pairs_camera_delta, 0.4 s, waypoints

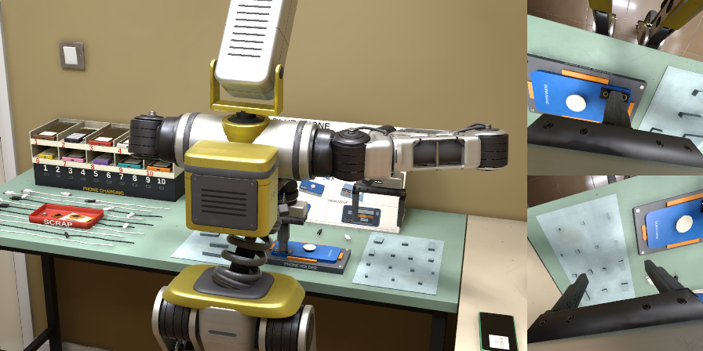R 285 108 1910, -1 94 34, -96 -11 26, 100. L 50 179 1936, -1 94 34, -96 -11 25, 0. Base. Camera 871, 1 -94 -34

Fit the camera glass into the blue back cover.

R: position x=+0 y=-1 z=+0 | L: position x=-31 y=-58 z=-10 rotation rx=+0.0 ry=+0.3 rz=-0.1 grip=+35 | base forward=+0 left=+0 turn_left=+0.1
